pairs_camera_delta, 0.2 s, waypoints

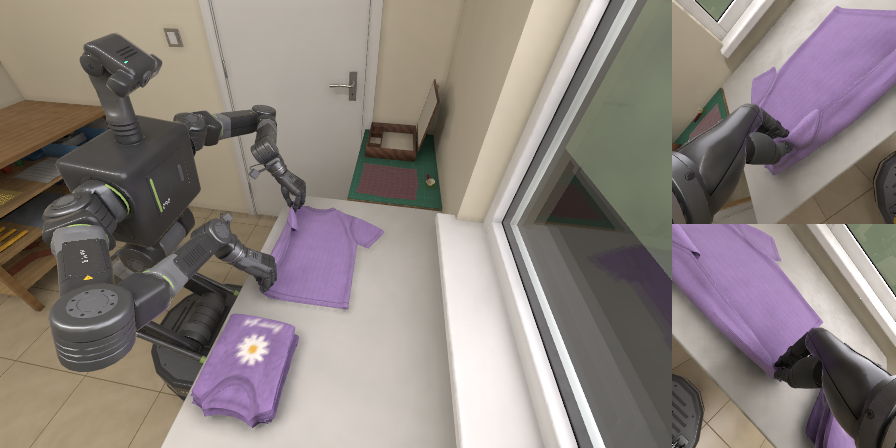R -209 164 876, -8 75 65, 99 -3 15, 0, tips 15 40 126, 22 53 126, 4 50 125, -13 47 122, -28 49 110. L -154 -59 1095, -7 73 68, -93 -29 22, 0, tips 16 -45 124, 23 -56 127, 3 -51 127, -13 -47 122, -28 -48 109. Base. Camera 749, 1 -75 -66

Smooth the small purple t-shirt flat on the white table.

R: position x=+6 y=+1 z=-1 rotation rx=+0.0 ry=+1.6 rz=-0.4 thumb thumb_x=+7 thumb_y=+48 thumb_z=-30 index index_x=-3 index_y=-29 index_z=-14 middle middle_x=+1 middle_y=-12 middle_z=-7 ring ring_x=+0 ring_y=+1 ring_z=+0 little little_x=+0 little_y=+0 little_z=+0 | L: position x=+12 y=+1 z=-1 rotation rx=-3.2 ry=+6.3 rz=-3.8 grip=+1 thumb thumb_x=+6 thumb_y=-41 thumb_z=-27 index index_x=-4 index_y=+30 index_z=-15 middle middle_x=+3 middle_y=+18 middle_z=-10 ring ring_x=+0 ring_y=+0 ring_z=+0 little little_x=+0 little_y=+0 little_z=+0 | base forward=+0 left=+0 turn_left=+0.0
